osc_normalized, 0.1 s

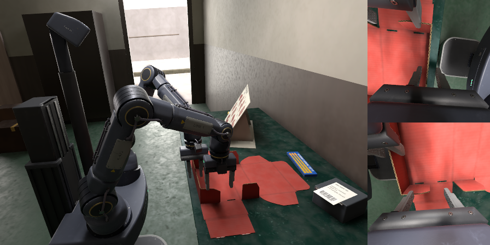R 475 -123 83, -1 0 -100, 100 3 -1, 78. L 397 -19 69, 1 -14 -99, -100 -3 0, 36. Base. Camera 328 -822 622, 4 93 -37, 100 -7 -6

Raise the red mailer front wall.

[0.000, 0.000, 0.000, 0.000, 0.000, 0.000, -0.42, 0.007, -0.001, -0.093, 0.000, 0.000, 0.000, 0.35, 0.000, 0.000, 0.000]
